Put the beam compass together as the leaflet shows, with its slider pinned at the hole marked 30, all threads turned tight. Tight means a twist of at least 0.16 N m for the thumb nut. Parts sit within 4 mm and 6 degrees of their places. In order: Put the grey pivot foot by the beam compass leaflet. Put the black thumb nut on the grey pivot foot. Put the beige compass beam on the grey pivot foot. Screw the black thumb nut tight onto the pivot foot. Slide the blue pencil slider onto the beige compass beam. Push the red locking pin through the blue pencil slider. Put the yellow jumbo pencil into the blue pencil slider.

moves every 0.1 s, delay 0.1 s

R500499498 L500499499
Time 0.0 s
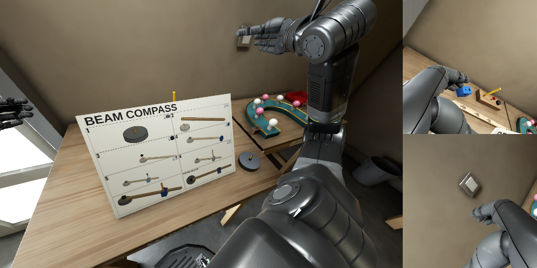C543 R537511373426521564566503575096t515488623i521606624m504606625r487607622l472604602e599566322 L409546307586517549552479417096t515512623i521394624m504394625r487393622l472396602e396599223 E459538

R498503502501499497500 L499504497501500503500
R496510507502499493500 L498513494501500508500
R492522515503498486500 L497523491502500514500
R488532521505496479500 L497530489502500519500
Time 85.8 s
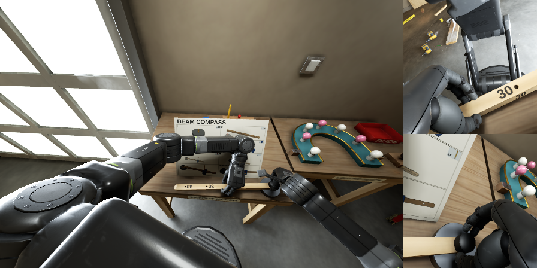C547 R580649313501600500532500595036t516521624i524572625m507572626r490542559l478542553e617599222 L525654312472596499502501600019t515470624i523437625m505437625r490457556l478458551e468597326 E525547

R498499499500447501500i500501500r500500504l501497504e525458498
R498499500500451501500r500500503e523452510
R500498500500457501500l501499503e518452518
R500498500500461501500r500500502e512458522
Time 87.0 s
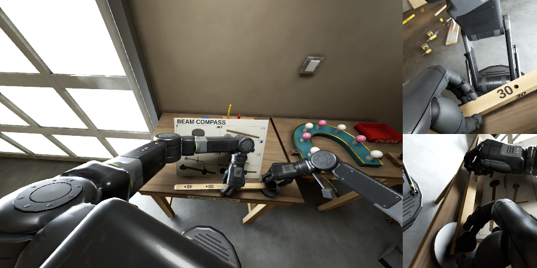C547 R580649313500600501400500500038t515520624i524573625m507574625r490541566l479539559e619579246 L525655312472596499502501600019t515470624i523437625m505437625r490457556l478458551e468597326 E525547

R499499500499446499500
R499498500500447498500
R500499499500446498500
R500499500499446499500e472492534
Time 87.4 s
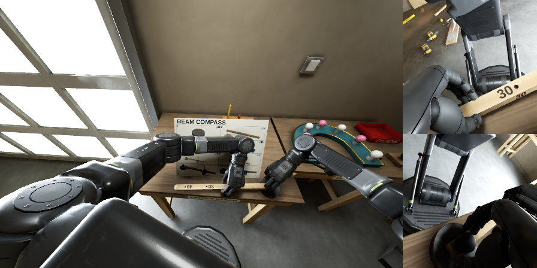C547 R580649313499600501427500432038t515520624i524573625m507574625r490541566l479539559e609578262 L525655312472596499502501600019t515470624i523437625m505437625r490457556l478458551e468597326 E525547

R500499500499447498500t500501500i500498500m500499500
R500498500500461498500t500505500i500495500m500495500
R500499499i500495500
Rt500504500i500495500m500495500
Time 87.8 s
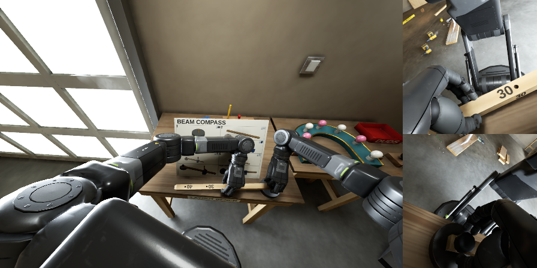C547 R580649313500600501480500402033t515523624i524570626m507571625r490541566l479539559e603576270 L525655312472596499502501600019t515470624i523437625m505437625r490457556l478458551e469597325 E525547

Rt500504500i500496500m500495500
R500499499500501500500t501505499i499498499m500498499
R500499499500502500500t502516496i499493498m499493497r500500498l500501498
R500500499500516500500t503527491i498488496m499489495r500500497
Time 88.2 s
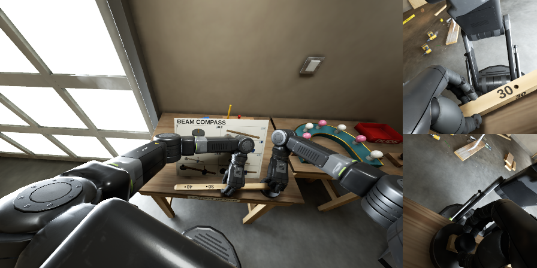C547 R580649313500600501480501402027t515525624i524567625m507568625r490541566l479539559e603576270 L525655312472596499502501600019t515470624i523437625m505437625r490457556l478458551e468597326 E525547

R499499499500536500500m499488495l501500497e512504487
R499499499500550500500t502519495i498490498m500490497r500500497l501501498
R499499498501553500500t502518495m500491497r500500497l501501498
R499499498501554500500t502517495l500500498e527505465
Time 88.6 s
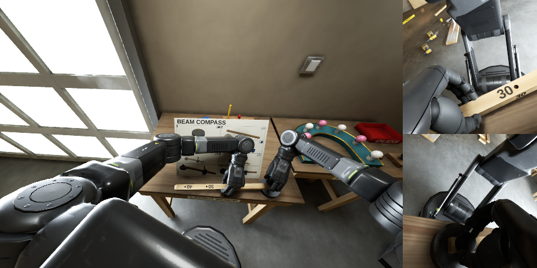C547 R580649313500600500435500424024t515527624i524566625m506567625r490541562l479540556e610578261 L525655312472596499502501600019t515470624i523437625m505437625r490457556l478458551e468597326 E525547

R499499499501553500500i499491497r500500497l500500498
R499499500501553500500
R499499500501554501500t502517495m500492497r500501497l500501498e525499456
R499499500501553501500
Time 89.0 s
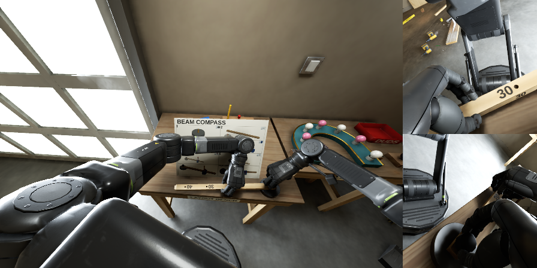C547 R580649313501600500401501489024t514527624i524566625m506567625r490541559l479540554e620579245 L525655312472596499502501600019t515470624i523437625m505437625r490457556l478458551e468598326 E525547

R500499499501554500500t502516496i498492498l500501498
R499499500501550500500r499501498
R500499500501543500500t502517495m500491497
R500500500501538500500i498491497l500501499
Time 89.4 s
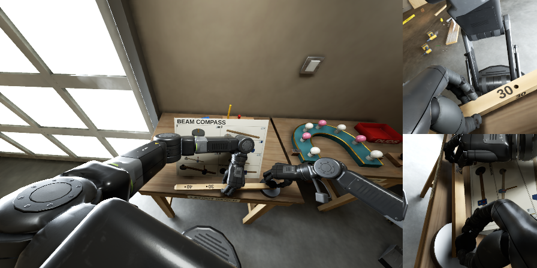C547 R580649313500600500418500558024t515527624i524566625m506567625r490542557l479541552e626576232 L525655312472596499502501600019t515470624i523437625m505437625r490457556l478458551e468597326 E525547

R499500500500536500500e502507482
R499499500500537500500e497522479
R499499500500538500500i499490497r500501500e491535479
R499499500501543499500t501519495m500490497e483546480
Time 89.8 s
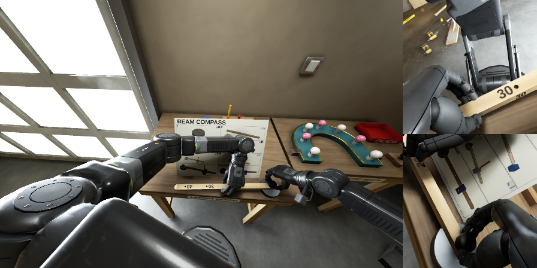C547 R580649313500600500457500590024t515527624i524566625m506567625r490542556l478542551e625583224 L525655313472596499502501600019t515470624i523437625m505437625r490457556l478458551e469597326 E525547

R500499500501550499500t502519494
R500499500501553499500
R500499501501554499500
R500498500501555499500t502517495
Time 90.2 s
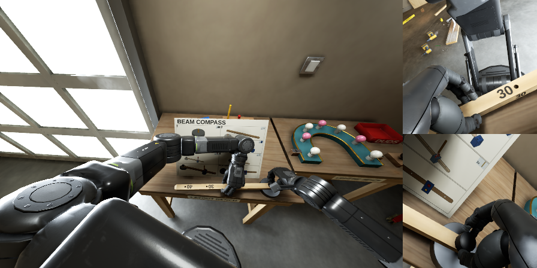C547 R580649313500600500524500597024t515527624i525566625m507567625r490543556l478542551e616600224 L525655313472596499502501600019t515470624i523437625m505437625r490457556l478458551e469597326 E525547

R500498500501552499500
R500498500500535499500
R500498499500515499500i498492498m499492497
hold
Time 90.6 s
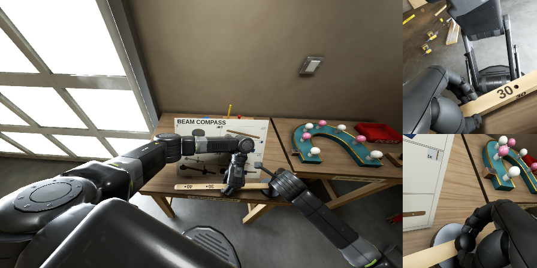C547 R580649313500600501574500567024t515526624i525565625m507566625r490543556l478542551e606610230 L525655312472596499502501600019t515470624i523437625m505437625r490457556l478458551e469597326 E525547

Rt501517495
Rt501516496m500493497
Rt500509498i499495499m500496499
R500499499t500501500i500499500m500499500
R500499499500498500500t500499500i500501500m500501500
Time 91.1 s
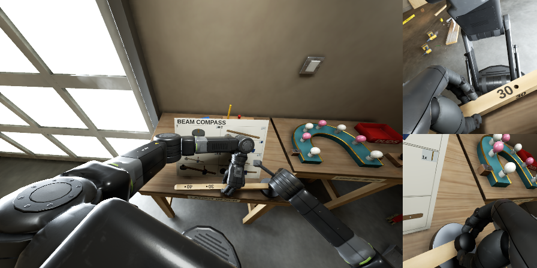C547 R580649313500600501575499566026t515526624i524566625m506567625r490543556l478542551e606610231 L525655312472596499502501600019t515470624i523437625m505437625r490457556l478458551e469597326 E525547

Rt500499500i500502500m500502500
R500500499499488500500t500499500i500502500m500503500
R499500500499469500500t500498500i500503500m500503500
R499499500500454500500t500495500i500505500m500505500r500498502l500499501
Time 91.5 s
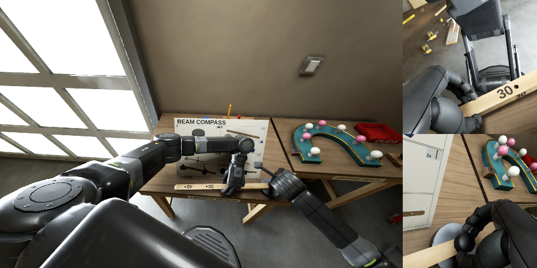C547 R580649313500600500561500579031t515523624i525569625m506570625r490543556l478542551e610607228 L525655312472596499502501600019t515470624i523437625m505437625r490457556l478458551e469597326 E525547

R499499499500447500500i499505500r500499504l501498505e534464476
R499499498500446500500t500498500l500499503
R499499499500446501500r500499506l501498505
R498498499500450501500l500499504e522457506
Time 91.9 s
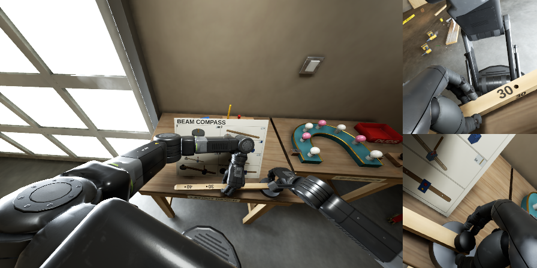C547 R580650313501600499491501600039t515520624i524574625m506573625r490541561l478540555e621593221 L525655313472596499502501600019t515470624i523437625m505437625r490457556l478458551e468597326 E525547

R498498500500456501500r500499505e520453516
R500497500500461501500r500500502e514456521
R500498500500464501500r500500502l501500502
R500498500500464501500
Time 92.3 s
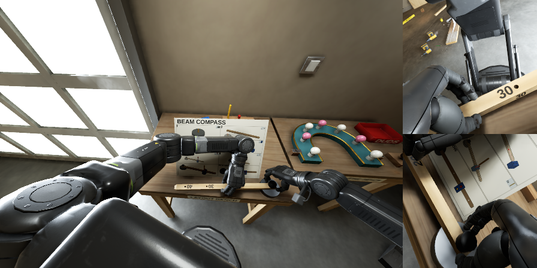C547 R580650313501600500439501579038t515520624i524574625m506574625r490540565l478539559e627577228 L525655312472596499502501600019t515470624i523437625m505437625r490457556l478458551e468597326 E525547

R499499499500463501500
R498498500500460501500
R498498500500454500500
R498498500500448500500e484504540
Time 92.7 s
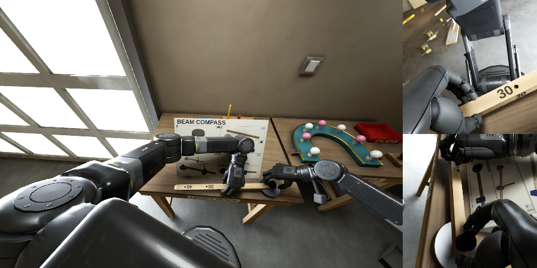C547 R580650313501600500406500534038t515520624i524574625m506574625r490540566l479539560e624580237 L525655312472596499502501600019t515470624i523437625m505437625r490457556l478458551e468598326 E525547

R499498500500446500500
R499499500499446500500
R499499500499446499500
R499498500500446499500e472493546
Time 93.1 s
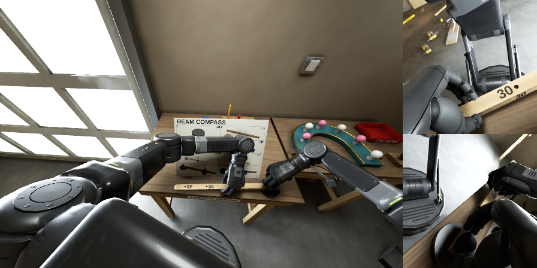C547 R580649313499600501408500460038t515520624i524574625m506574625r490540566l479539560e615580254 L525655312472596499502501600019t515470624i523437625m505437625r490457556l478458551e468597326 E525547

R499498499500446499500
R500498500500446498500e473489537
R500499500499446498500
R501499500499456498500t500505500i500495500m500495500
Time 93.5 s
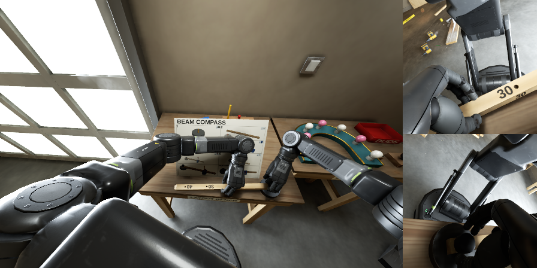C547 R580649313499600501460500408038t515520624i524574625m506574625r490540566l479539560e605576268 L525655312472596499502501600019t515470624i523437625m505437625r490457556l478458551e468597326 E525547

R500499499500475499500
Ri500495500m500495500
R501499499500501499500t500504500i500495500m500495500
Rt500503499i500499499m500499499
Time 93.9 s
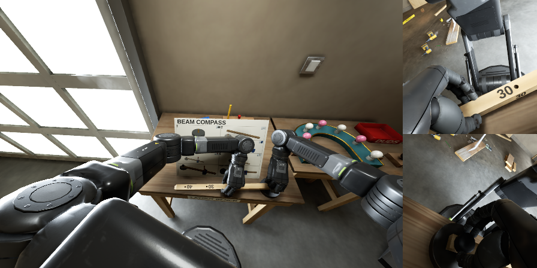C547 R580649313500600500481500402028t515524624i524568625m506568625r490540566l479539560e603576270 L525655312472596499502501600019t515470624i523437625m505437625r490457556l478458551e468597326 E525547

Rt501513497i499495499m500495498r500500498l500500498
R499499499500510500500t502524492i499490497m500490495r500500497
R499499499501530500500t503530489i498487496m500486494l501500497e511502489
R499499499501546500500t503528490r500500497
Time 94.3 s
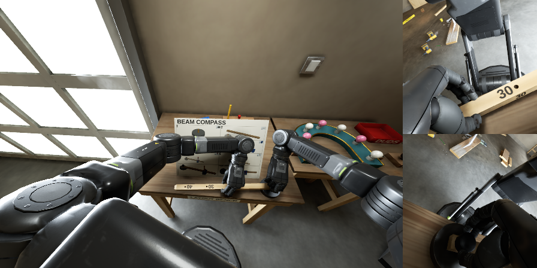C547 R580649313500600500463500407024t515527624i524566625m507567624r490540564l479539558e605576268 L525655312472596499502501600019t515470624i523437625m505437625r490457556l478458551e469597325 E525547

R499499498501553500500t503525491m499487495r500500497l501500497
R499499498501554500500t503521493i499490497m499489496e526506468
R499499499501554501500t503520494m499490497r500500497l500500498
R499499499501554501500t503521494m500489497l500500498e527501459
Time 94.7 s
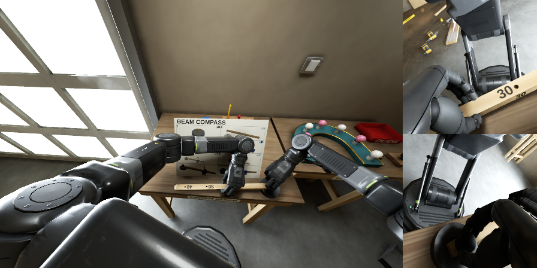C547 R580649313501600500410501457024t515527624i524566625m506567624r490540560l479539555e614578255 L525655312472596499502501600019t515470624i523437625m505437625r490457556l478458551e468597326 E525547

R499499499501554501500r500501497l500500498
R499499499501553500500t503520494i498491498m500490497l500501498
R500500499501554500500t502518495i498492498m499491497r500501498e520494459
R500499499501551500500t502516496i499493498m499492497l500501499
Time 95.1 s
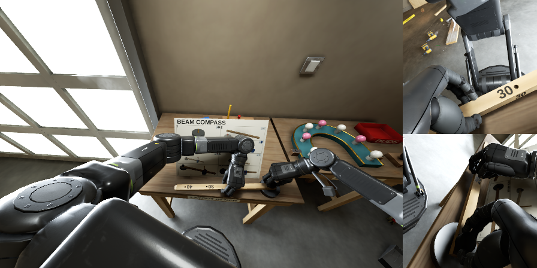C547 R580649313501600500405501530024t515527624i524566625m506567625r490541558l479540552e624578238 L525655312472596499502501600019t515470624i523437625m505437625r490457556l478458551e468598326 E525547

R500499500501544500500t502515496r500501499l500501499
R500500500501538500500t502514496i499492498
R499500500501536500500r499501499l500501499e504502482
R499499499501535500500e500515480
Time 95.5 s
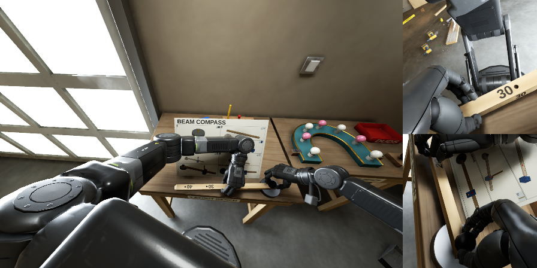C547 R580649313500600500436500577024t516527624i524567625m506567625r490542557l478541551e627575229 L525655312472596499502501600019t515470624i523437625m505437625r490457556l478458551e469597326 E525547

R498499499500536500500t501516496i498491498r499501499e494530479
R498499500500539500500t501515496e487541480
R499499500501546499500t501513497i499492498m500493498e480548485
R500499500501552499500t502515496m500492497r500501500
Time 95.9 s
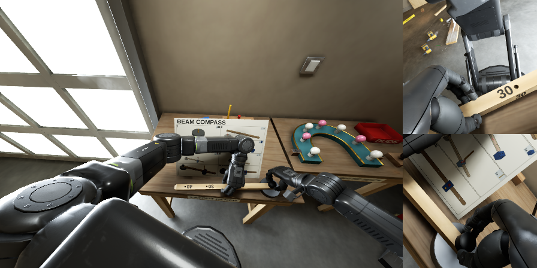C547 R579649313500600500486500599024t515527624i523566625m506567625r490542556l478542551e623590222 L525655312472596499502501600019t515470624i523437625m505437625r490457556l478458551e468597326 E525547

R500499500501555499500t502517495i499491497m500491497
R500499500501555499500t501516496
R500499500501554499500i498492498m500492498
R500498500500545500500
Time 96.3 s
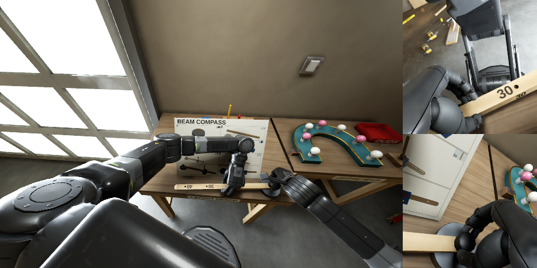C547 R580649313500600501557499582024t516526624i524566625m506566625r490543556l478542551e611605227 L525655313472596499502501600019t515470624i523437625m505437625r490457556l478458551e469597326 E525547

R500498499500526500500t500515496i499494498m500494498
Rt501513497i499495499m500495498
Rt500509498i500496499m500496498
Rt500511497 Lt503476491i498513495m501510496
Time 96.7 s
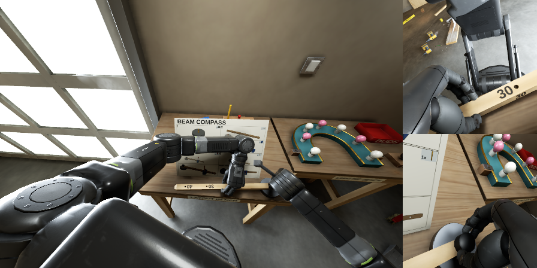C547 R580649313500600501575500566025t516526624i524566625m506566625r490543556l478542551e607609230 L525655312472596499502501600019t515470624i523437625m505437625r490457556l478458551e469597326 E525547

Rt500509498
Rt500504500i499498500m500498500
R500499500499498499500t500499500i499500500m500501500
Rt500499500i500501500
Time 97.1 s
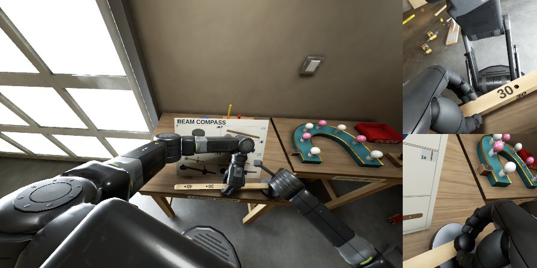C547 R580649313500600501574499567027t516525625i524566625m506567625r490543556l478542551e607609231 L525655312472596499502501600019t515470624i523437625m507437625r490457556l478458551e469597326 E525547

R499500499500496500500t500499500i500502500m500502500
R499500499500480500500t500499500i500503500m500503500e517486488
R499500499500460500500t499496500i500506500m500506500r500499501l500500501
R500499499499448500500m500506500r500498503l500498504
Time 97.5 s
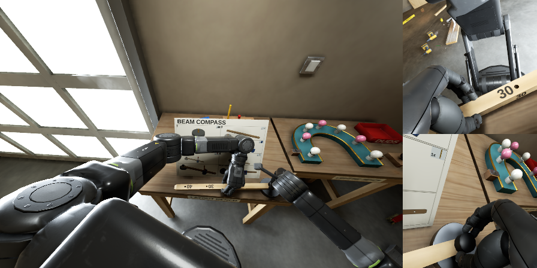C547 R580650313501600500554499584032t516522625i524570625m506570625r490543556l478542551e612604227 L525655312472596499502501600019t515470624i523437625m507437625r490457556l478458551e469597326 E525547

R499499499499445501500m500504500r500499503l500499503
R498499499500445501500r500499506l501498505
R498498499501447501500r500499505l501500503e524458499
R498498499501453501500r500500504l500500503e522452511
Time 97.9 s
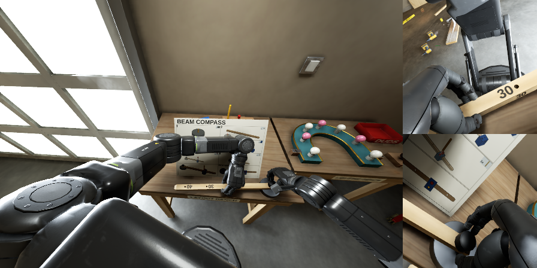C547 R579650313501600499482501598039t515520625i524573625m506574625r490541562l478540556e622590222 L525655313472596499502501600019t515470624i523437625m507437625r490457556l478458551e468597326 E525547

R500497500500459501500r500500502l500500502e517453519
R500498500500463501500r500500502e510461522
R500498500500464501500l501500501
R500498500500465500500l501500501
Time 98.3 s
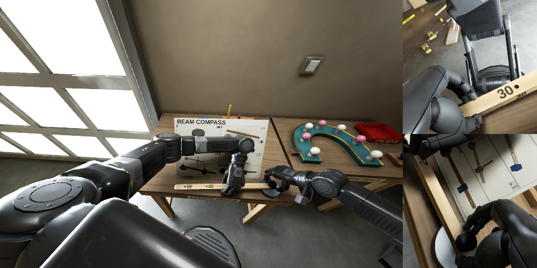C547 R580650313501600500434501575039t515520625i524573625m506574625r490541565l478540558e627575229 L525655312472596499502501600019t515470624i523437625m507437625r490457556l478458551e468597326 E525547

R498498500500464501500r500499501
R498497500500458501500
R498498500500451500500l500499501e486507534
R498499500500447500500
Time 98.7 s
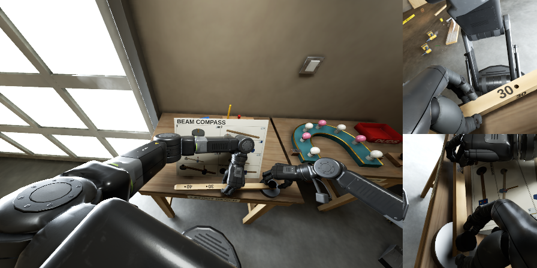C547 R580649313500600500404500526039t515520625i524573625m506574625r490540566l479539559e623578239 L525655312472596499502501600019t515470624i523437625m507437625r490457556l478458551e468597326 E525547

R499499500500446500500
R499498500499446500500e474499546
R499498500499447499500
R499498500500446499500
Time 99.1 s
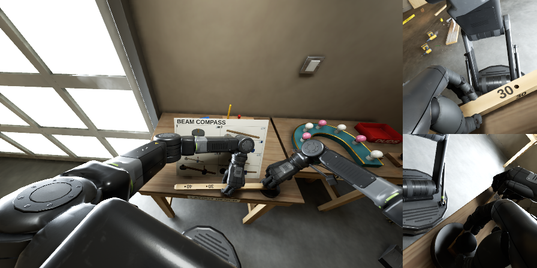C547 R580650313499600501412500453039t515520625i524573625m506574625r490540566l478539560e614578256 L525655312472596499502501600019t515470624i523437625m507437625r490457556l478458551e468597326 E525547

R499499500500446499500e472494537
R500498500500446498500
R500498500500447498500t500503500i500499500m500498500
R500499499500463498500t500506500i500495500m500495500
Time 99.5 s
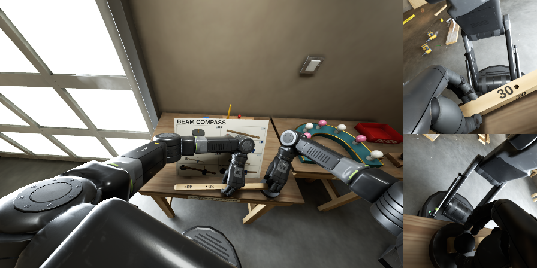C547 R580649313499600501467500406038t515520625i524573625m506574625r490540566l478539560e605576268 L525655312472596499502501600019t515470624i523437625m507437625r490457556l478458551e468597326 E525547

hold
Rt500506500i500495500m500495500 Lt504475491i499512496m499510496
R501499500500501499500t500502499i500499500m500499500
Rt501512497i499496499m500496498r500501499l501501499
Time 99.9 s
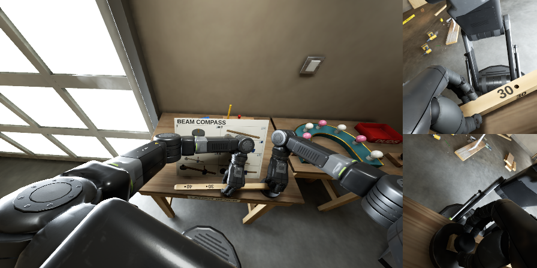C547 R580649313500600501481501402028t515525625i524568625m506568625r490540566l478539560e603576270 L525655312472596499502501600019t515470624i523437625m507437625r490457556l478458551e468597326 E525547

R500499499500503500500t502521494i499492498m500492497r500500497l501500497
R499499499500518500500t503526491i498488496m500488495
R499499498500538500500t503526491r500500497l501500497e513503486
R499499498500551500500t503526491i498487496m499487495r500500497l501500497
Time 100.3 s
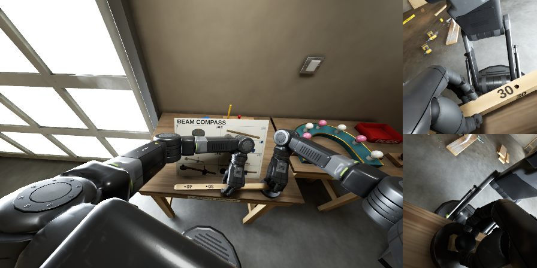C547 R580649313500600500457500410024t515528624i523567625m506567624r490540563l479539557e605577267 L525655312472596499502501600019t516470624i523437625m507437625r490457556l478458551e469597325 E525547

R499499498501554500500i499488497
R499499498501554500500t503524492m500488496r500500497l500500498e528505464
R499499498501554500500t503522493i499490498m500490497r500501497l500500498
R499499499501554501500t503520494i498491498m500491497l500500498
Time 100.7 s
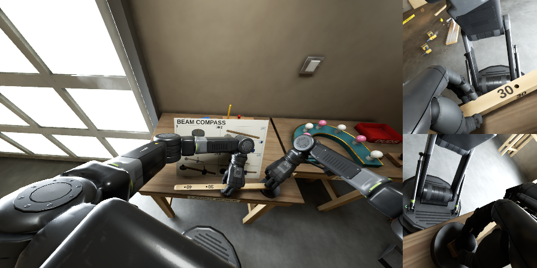C547 R580649313501600500407501464024t514527624i524566625m506567625r490540560l479539554e616578254 L525655312472596499502501600019t516470624i523437625m507437625r490457556l478458551e468598326 E525547

R499500499501554501500t502518495i498492498m500491497r500501498l500501498e525499456
R499500499501554500500t502516496i499493498m500492498r500501498
R499499499501554500500t502514496i499493498m500493498
R499499499501548500500i499494498r500501499l500501499
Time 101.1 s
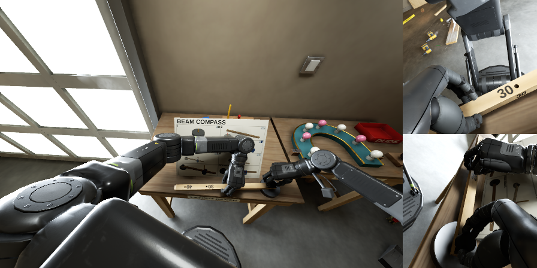C547 R580649313501600500407501537025t515527624i524567625m506568625r490541557l479540552e624577237 L525654312472596499502501600019t516470624i523437625m507437625r490457556l478458551e468597326 E525547

R499500499501542500500t502513497m500493498r499501499
R499500500501537500500t502514496i499493498l500501499
R499500499501535500500t502516496i499492498m500492497r499501499e503504482
R498499499501535500500t501517495i499491498m500491497r500501499l500501500e497521480
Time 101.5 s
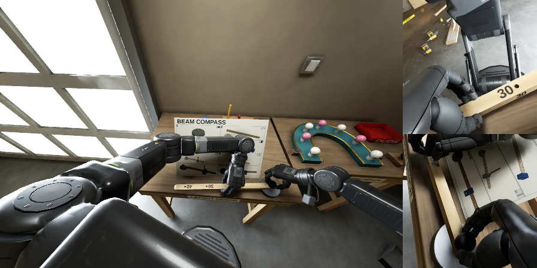C547 R580649313501600500440500580025t515527624i524567625m506567625r490542556l478541551e627575229 L525654312472596499502501600019t516470624i523437625m507437625r490457556l478458551e469597326 E525547

R498499500500536500500i498491498e492534479
R498500500500542500500e484547480
R499499500501549500500t502517495e478549488
R500499500501554499500
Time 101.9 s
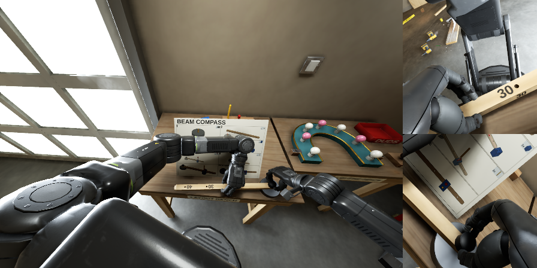C547 R579649313499600500493500600024t514527624i524567625m506567625r490543556l478542551e622592221 L525655312472596499502501600019t516470624i523437625m507437625r490457556l478458551e468597326 E525547

R500499500501555499500
R500499500501555499500
R500499500500553499500
R500498500500538499500
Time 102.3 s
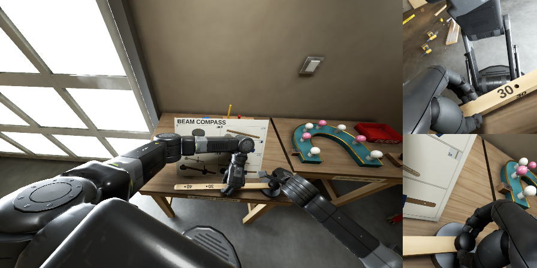C547 R580649313499600501563500577025t515527624i524566625m506567625r490543556l478542551e610607228 L525655313472596499502501600019t516470624i523437625m507437625r490457556l478458551e469597326 E525547

Rt501517496i499493498m500493498e489508513
hold
hold
Rt502516496m500494498
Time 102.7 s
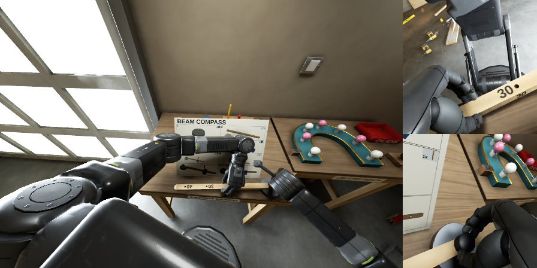C547 R580649313500600501574499567025t515526624i524566625m506566625r490543556l478542551e607609231 L525654312472596499502501600019t516470624i523437625m507437625r490457556l478458551e469597326 E525547

Rt501510498i499496499m500496499
R500499499t500502500i500499500m500499500
Rt500499500i500501500m500501500
R500500499499499500500t500499500i500502500m500502500
R499500499499491500500t500499500i500502500m500502500
R499500499500472500500t500498500i500503500m500503500
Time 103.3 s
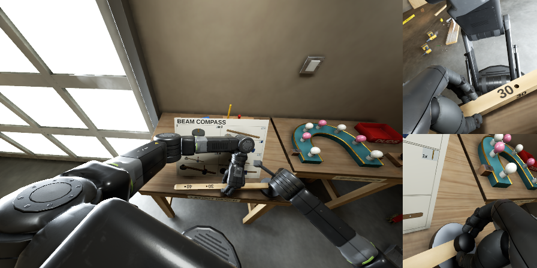C547 R580649313500600500571500570029t515524625i524568625m506568625r490543556l478542551e608608230 L525654312472596499502501600019t516470624i523437625m507437625r490457556l478458551e469597326 E525547

R499499499500454500500t500495499i500505500m500505500r500499502l500499502
R500499499500447500500r500499504e533464476
R499498499500445500500t500497500i500503500m500503500r500497505l501498506
R498499499499446500500r500499506l501499503
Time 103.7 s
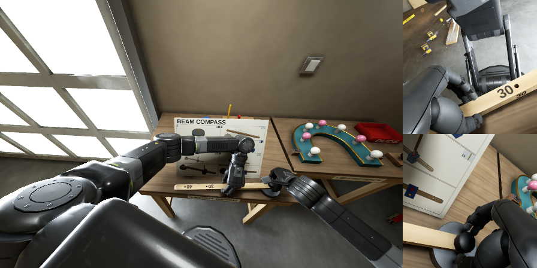C547 R580650313501600500512500599039t515519624i524573625m506573625r490541559l478541554e619596222 L525654313472596499502501600019t516470624i523437625m507437625r490457556l478458551e468597326 E525547

R498498500500449501500i500501500l501498504e522456505
R498498500500456502500t500501500r500500504l501499503e519453515
R500497500500462501500r500500502e514456520
R500498500500464501500r500500502l500500502e507467522
